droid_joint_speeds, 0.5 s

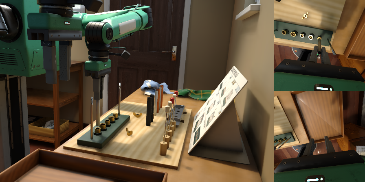R joints 114 80 -101 109 -82 100 -147, 485 -476 294, 0 0 -100, -6 -100 0, 34. L joints 98 -4 -100 97 -83 78 -80, 430 -158 174, 0 0 -100, 1 -100 0, 12. Torso joints 644. Base. Camera 778 -922 387, -26 94 -22, 96 28 4

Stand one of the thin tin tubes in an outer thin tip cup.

[0.00, 0.00, 0.00, 0.00, 0.00, 0.00, 0.00, 0.69, -0.04, -0.01, -0.04, 0.00, -0.04, -0.03, 0.01, 1.00, 0.000, 0.000, 0.000, 0.000]
